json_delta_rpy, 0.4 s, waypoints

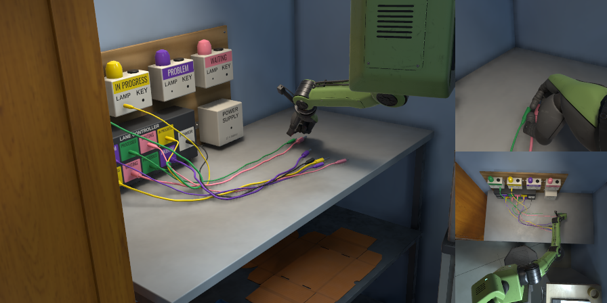R 501 -574 851, 47 -1 -88, -12 -99 -6, 0, tips 18 35 106, 19 59 108, 6 43 75, -10 40 66. Base. Camera -159 992 1455, 47 -81 -36, -87 -48 -6

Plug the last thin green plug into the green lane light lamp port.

{"arm": {"position": {"x": 0.5, "y": 0.7, "z": -26.1}, "rotation": {"roll": 0.1, "pitch": 0.0, "yaw": 0.1}, "grip": 0.01, "thumb": {"thumb_x": -0.1, "thumb_y": -0.2, "thumb_z": -0.8}, "index": {"index_x": -0.1, "index_y": 0.1, "index_z": 0.1}, "middle": {"middle_x": -0.4, "middle_y": 0.5, "middle_z": -1.1}, "ring": {"ring_x": 0.2, "ring_y": -0.3, "ring_z": -0.4}}}
